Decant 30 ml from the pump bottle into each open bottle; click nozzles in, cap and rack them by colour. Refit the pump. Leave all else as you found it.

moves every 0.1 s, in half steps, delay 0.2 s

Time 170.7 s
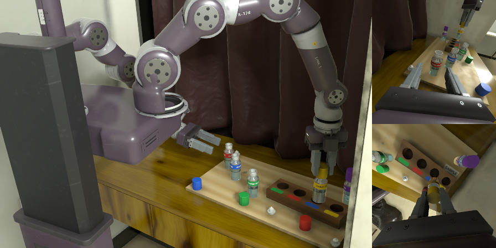C524 R587653490499600501600501501029e548539488 L514672571586526456455500411057e440596575

R516514495
R503504498
hold
hold
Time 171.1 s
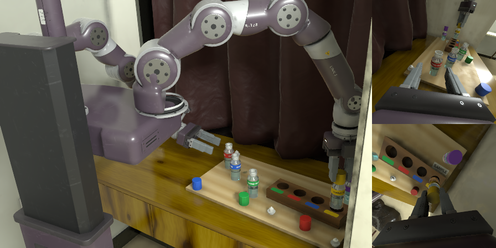C524 R593656488500600500600500500029e550544487 L514672571586526456455500411057e440596575

hold
hold
hold
L496496500
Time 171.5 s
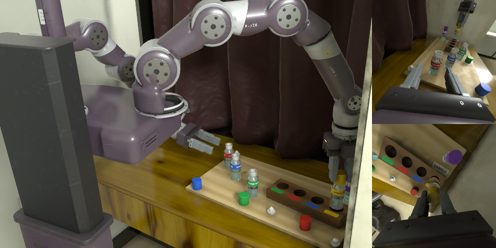C524 R593656488500600500600500500029e550544487 L514672571586526456455500411057e440596575

hold
hold
hold
R500498500
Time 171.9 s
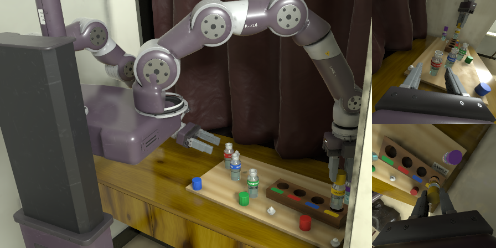C524 R593656488500600500600500500029e550544487 L514671571586526456455500411057e440596575

R501500502
R500504500
R499508498
R497510499
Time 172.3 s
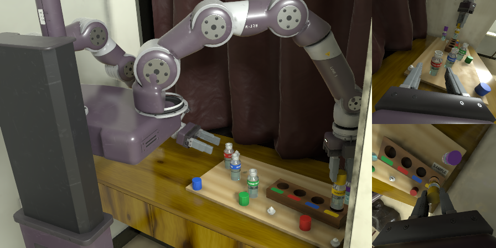C524 R594657489499600500600501500029e550545487 L514671571586526456455500411057e440596575

R497510499
R497512499
R497512499
R497506499
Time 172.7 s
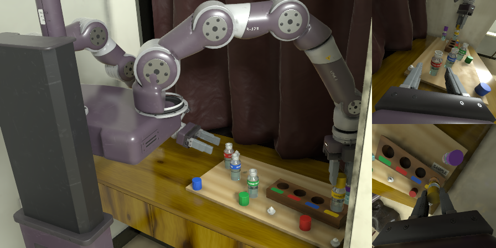C524 R594659488499600500600501500029e551547487 L514671571586526456455500411057e440596575

hold
R497498499
hold
hold
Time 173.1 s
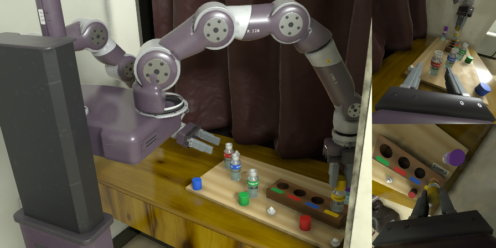C524 R594661488500600500600500500029e551548487 L514671571586526456455500411057e440596575

hold
hold
R496496500
hold
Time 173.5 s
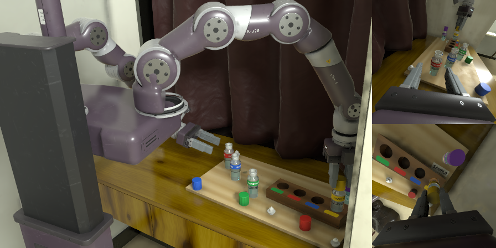C524 R594661488500600500600500500029e551548487 L514671571586526456455500411057e440596575

hold
hold
R497504499
R497512499
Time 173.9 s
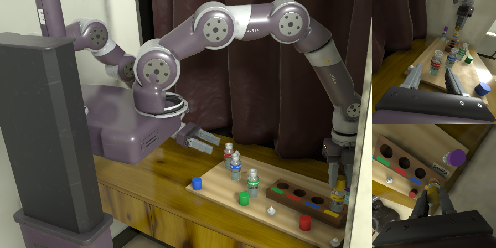C524 R593661489500600500600500500029e551548487 L514671571586526456455500411057e440596575

R496516500
R496514500499502498519
hold
R497500499
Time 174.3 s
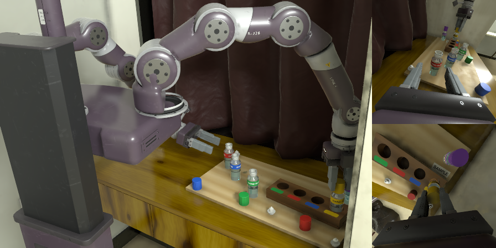C524 R593664489500600500600500500044e552551487 L514671571586526456455500411057e440596575

hold
R497496499
R497482499
R497466499
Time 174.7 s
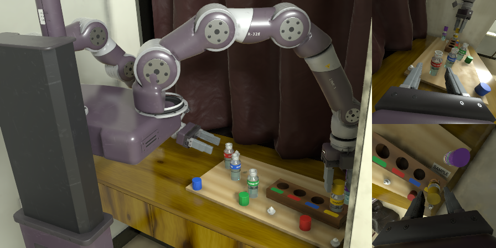C524 R593665489500600500600500500048e552551487 L514671571586526456455500411057e440596575

R498452497500496500500
R493448492500492500496
R486466476500476500500
R477494458501458502495
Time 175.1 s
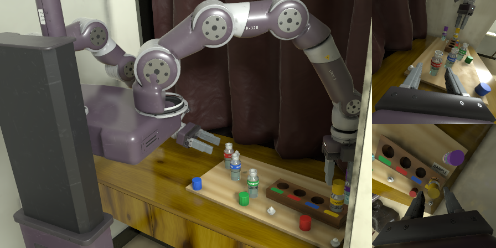C524 R593658488500600500600500501048e551546487 L514671571586526456455500411057e440596575

R468524442501440502500
R465544435502430499495
R462556434500428500500
R463560438500432500497
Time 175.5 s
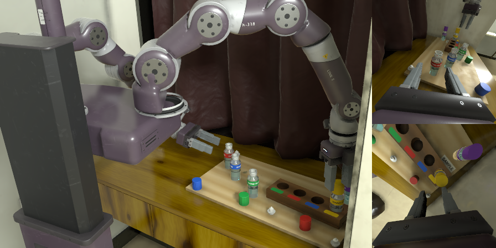C524 R588658479500600500594500535034e549543482 L514671571586526456455500411057e440596575

R471554448500442500500
R474544457500454500500
R481528469500468500500
R488516479499478498500
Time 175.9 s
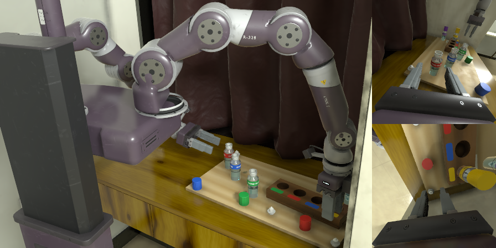C524 R582671467500600501569500573031e550551473 L514671571586526456455500411057e440596575

R494506490
R495500496
R497498499500500500500
hold
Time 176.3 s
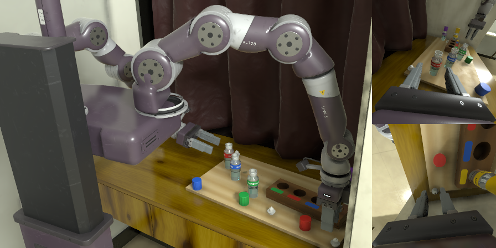C524 R580674463500600500558500581031e550554469 L514671571586526456455500411057e440596575

hold
R502512496500500500493 L505500490
R508528493500500500488 L516504481500500500497
R511540491 L528508473
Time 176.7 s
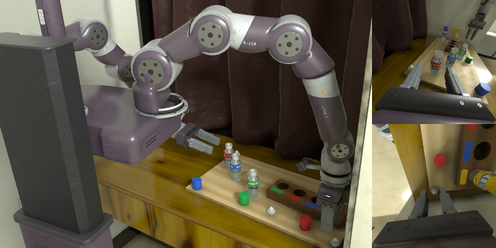C524 R580675463500600500558500581031e550554469 L514671571586526456455500411057e440596575

R511544491 L537510468500500500495
R506540494 L541512471
R499530498 L539512476
R498514501 L530508484502498499500
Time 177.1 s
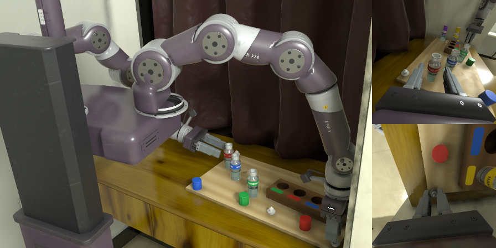C524 R583684461499600500558500581019e551563468 L521673565586526456455499411049e443598571

L521504488
L512502493
L503500498500500500497
hold
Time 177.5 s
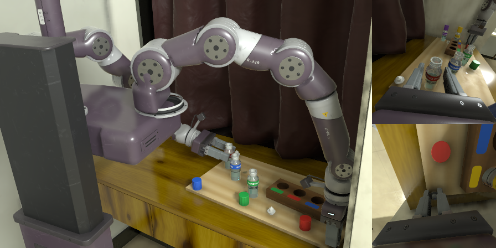C524 R583686461500600500558500581019e551567468 L527676561586526457455500411049e446602567

R497500499500500500490 L497496499500500500485
hold
hold
hold
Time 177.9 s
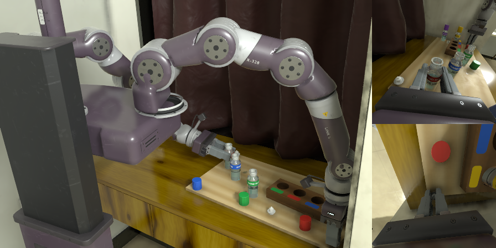C524 R583686461500600500558500581012e551567468 L528675561586526457455500411034e446603566

hold
hold
R498484501
R497464502
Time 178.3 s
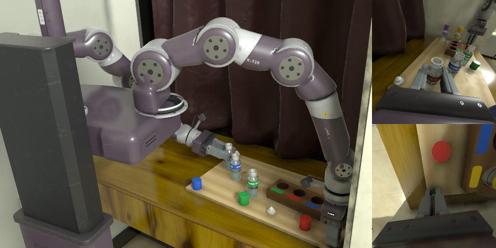C524 R583686461500600500558500581012e551567468 L528675561586526457455500411034e446603566

R494436509500496500500
R487414517500492500500
R482394527500486500500
R476388538501482502500
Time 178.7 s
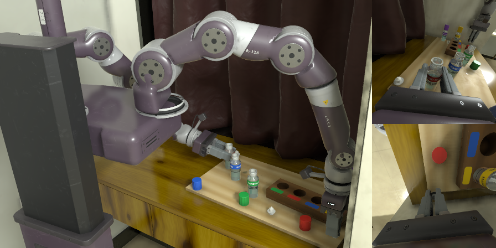C524 R582677463500600500557500582012e551560469 L528675561586526457455500411034e446603566

R464404557501472502500
R453428577501462502500
R443458595501454502500
R438482603501450502500
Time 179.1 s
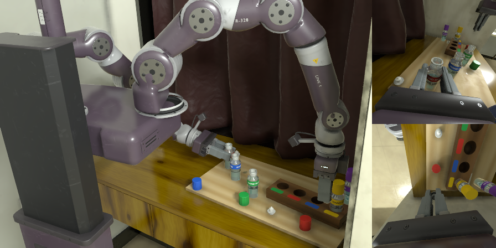C524 R577657473501600500543500590012e545539475 L528675561586526457455500411034e446603566

R434496608501446502500
R434498608501446502500
R434498608501448502500
R434498608503448501500 L497498499
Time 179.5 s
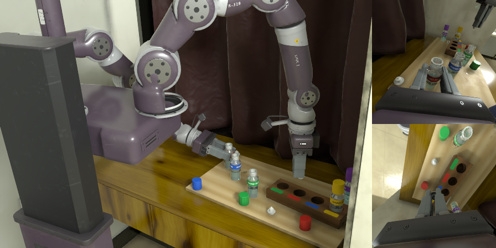C524 R563653497500600499503501600012e539530494 L528675561586526457455500411034e446603566

R437498608503446501500
R434498608501446502500
R434498608501446502500
R435498609503448501500
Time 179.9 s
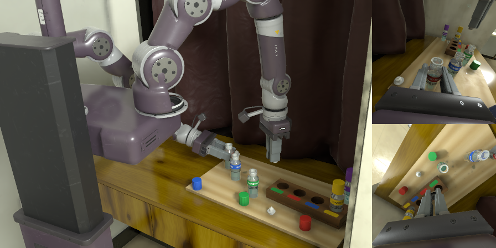C524 R552653517500600499470501595012e534529507 L528676561586526457455500411034e446603566

R437500608503448501500
R437500608501448502500
R437498608501448502500
R439498604503448501500
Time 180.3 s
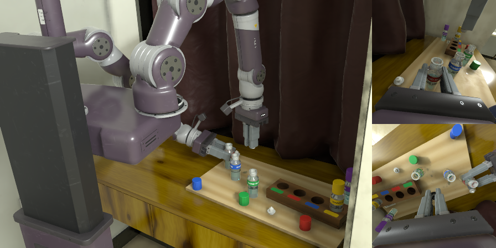C524 R539654540500600499437501578012e525529525 L528676562586526457455500411034e446603566

R445500591503454501500
R455502572501464502500
R470512546501478502500
R483522526503488501500
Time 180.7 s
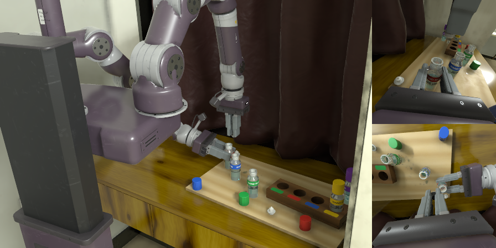C524 R527654560500600499414501552012e514531538 L528675562586526457455500411034e446603566

R493516511
hold
hold
hold
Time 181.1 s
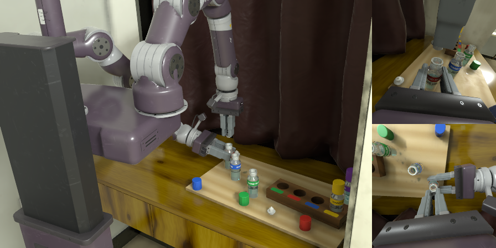C524 R524657565500600500411500545012e511535543 L528676562586526457455500411034e446603566

R497498495
R498498492
R499500491
R498504492
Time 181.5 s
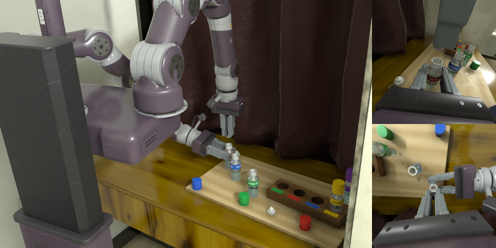C524 R524657565500600500411500545012e511535542 L528676562586526457455500411034e446603566

R497520495
R498534497
R498534497
R497522499
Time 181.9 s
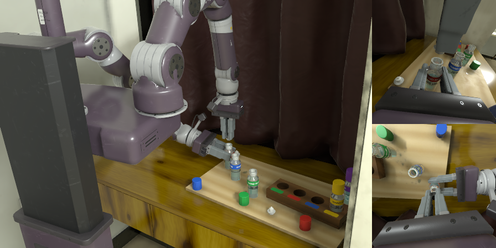C524 R524660563500600500411500545012e512536543 L528675561586526457455500411034e446603566

R497516499
R497518499
R499518498
R499520498
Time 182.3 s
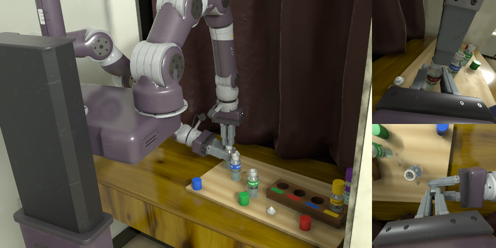C524 R524665563500600500411500545012e513541544 L528676562586526457455500411034e446602566

R498522497
hold
hold
R498514497
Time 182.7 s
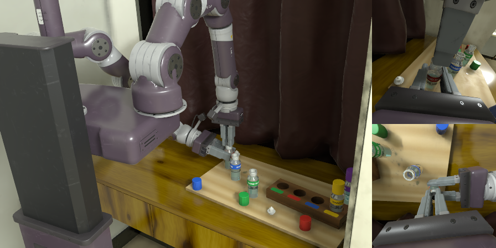C524 R524666564500600501411500545012e513542545 L528676562586526457455500410034e446603566

R498508497
R498500497
R498494497
R498492497
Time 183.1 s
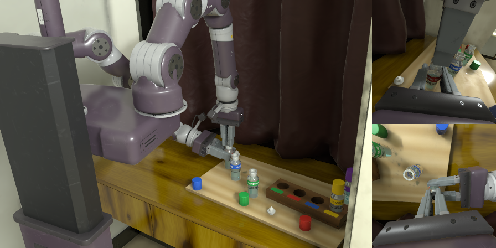C524 R524666564500600501411500545012e513542545 L528676562586526457455500411034e446603566

R498492497
hold
hold
R499496498498500501511
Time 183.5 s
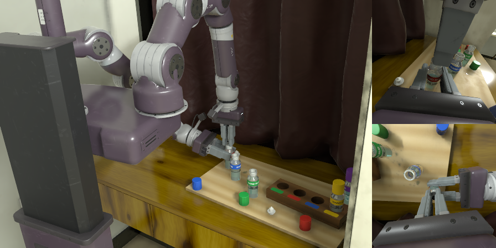C524 R524665564500600500411500545012e513542544 L528675561586526457455500411034e446602566

hold
hold
hold
R497494499
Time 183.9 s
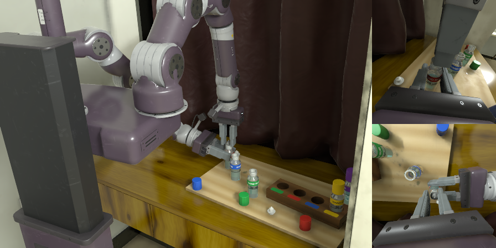C524 R524665563499600500411500545023e513541544 L528675562586526457455500411034e446603566

R497482499
R500468493
R514460468500496500503
R528462439500494500506
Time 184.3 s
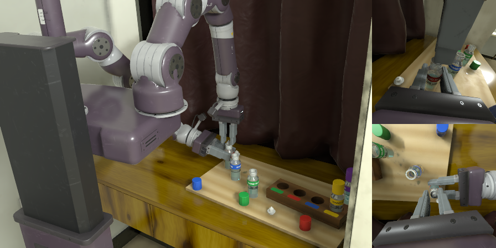C524 R524663563500600500411500545023e512540544 L528675562586526457455500411034e446603566

R543476413500494500500
R552492396500492500503
R554498388500492500500
R554498388499492498503
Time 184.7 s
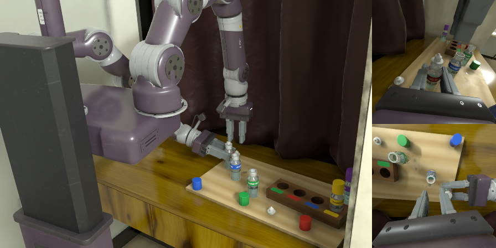C524 R533657547499600500409499540032e520532532 L528675561586526457455500411034e446603566

R554498388499490498500
R556498387500490500503
R556498387500492500500
R556500387497492499503
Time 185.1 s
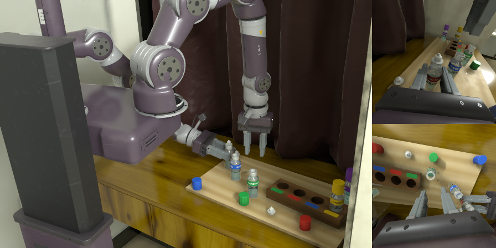C524 R544656527500600501406499535038e529531520 L528676561586526457455500411034e446603566

R556500387497492499500
R556502387499490498503
R555514390499490498500
R550532397497492499500
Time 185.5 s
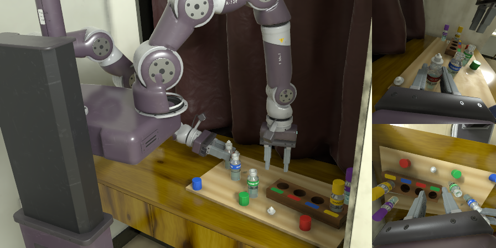C524 R558657500499600501404499528044e539532496 L528676561586526457455500411034e446603566

R541554417499494498500e544556441 Le501502502
R529568440499496498500
R518562464
R506546480498498497503
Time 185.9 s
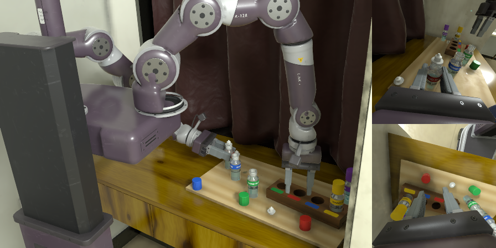C524 R566665484499600501403499524044e545539485 L528675561586526457455500411034e446603566

R499524491
R498508497499500498500
hold
hold
